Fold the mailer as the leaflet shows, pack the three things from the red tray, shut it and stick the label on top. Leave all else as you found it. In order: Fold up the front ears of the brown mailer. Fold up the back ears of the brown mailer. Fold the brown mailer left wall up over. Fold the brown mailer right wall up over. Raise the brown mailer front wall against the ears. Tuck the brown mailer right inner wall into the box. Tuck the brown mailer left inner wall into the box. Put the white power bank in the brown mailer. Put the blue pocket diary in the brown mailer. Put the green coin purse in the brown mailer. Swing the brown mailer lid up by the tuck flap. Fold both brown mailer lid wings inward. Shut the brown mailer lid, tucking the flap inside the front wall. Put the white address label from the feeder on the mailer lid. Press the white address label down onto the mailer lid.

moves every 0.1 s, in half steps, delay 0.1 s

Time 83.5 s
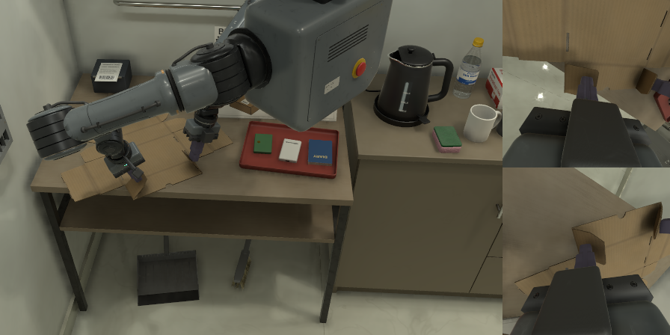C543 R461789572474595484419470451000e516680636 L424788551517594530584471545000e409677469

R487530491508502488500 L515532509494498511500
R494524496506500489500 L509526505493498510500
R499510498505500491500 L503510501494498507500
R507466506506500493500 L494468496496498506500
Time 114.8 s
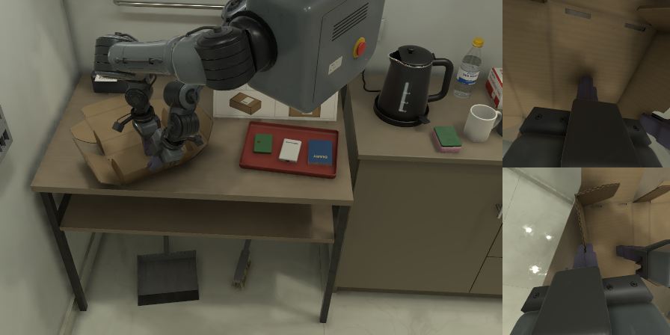C543 R433783558451586513452461579003e498688611 L425794587504600492551491415000e426676538

R493512523469500481500 L435442530500500500540
R492514526466502478500 L429442524500500500540
R494518525468502479500 L426446516503500501540
R496520520476502482500 L422456503505500502540
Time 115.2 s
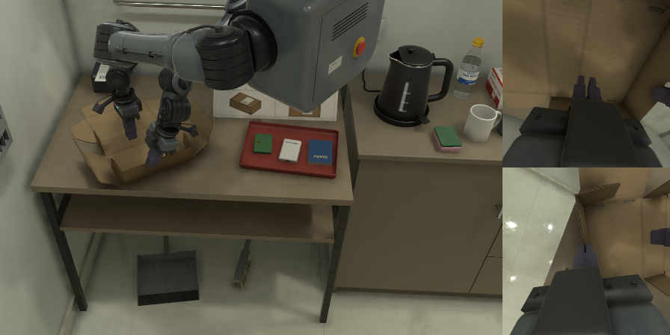C543 R431782561462592495448484584003e501687619 L410782594504600492551491415016e426670542

R500522513485502487500 L417470488506500504540
R504522509492500493500 L421488477507498506540
L435510475510498507529
R506522504 L464536484
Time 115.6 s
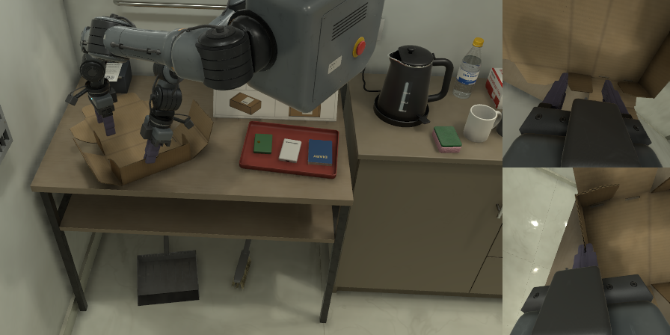C543 R430782563470594482448500585002e502687622 L392775592502600497552497415074e423666539

L489554496
L503560503
L503558497
L506540489
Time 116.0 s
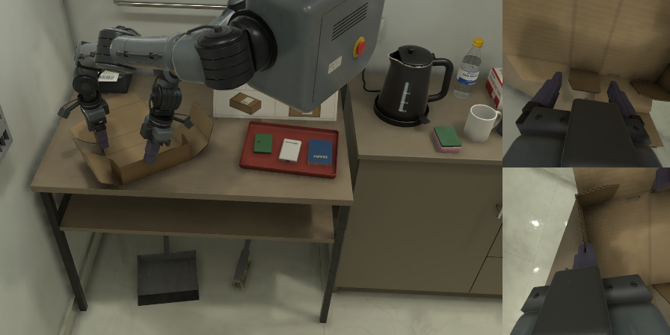C543 R430782564470594482448500585002e502687622 L387785590500600500552500415088e428675541

L511516486
L507494486
L508482490
L511480486
